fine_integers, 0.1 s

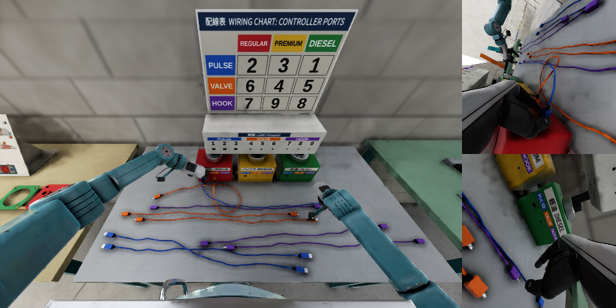R 428 -382 64, 2 -43 -90, 100 2 1, 16, tips 15 25 124, 15 68 125, 7 44 74. L 548 134 63, 38 -13 -92, 27 96 -3, 0, tips 20 -39 123, 16 -62 126, 7 -45 62. Base. Head 0 46. Camera 117 0 661, 70 0 -72, 0 -100 0
42783,-38248,6378,19540,19859,-4248,1559,1526,2541,12406,1542,6839,12548,670,4362,7387,54801,13422,6320,3651,27127,-1193,0,2021,-3914,12270,1630,-6181,12602,658,-4504,6235,0,0,0,-5,8026

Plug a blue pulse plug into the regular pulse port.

42902,-38247,6312,19542,19870,-4264,1569,1573,2514,12408,1531,6816,12547,627,4347,7356,55523,13522,6316,3566,27036,-1136,0,1521,-6214,11270,2061,-3263,11234,655,-4512,6236,0,-1,0,-2,8023
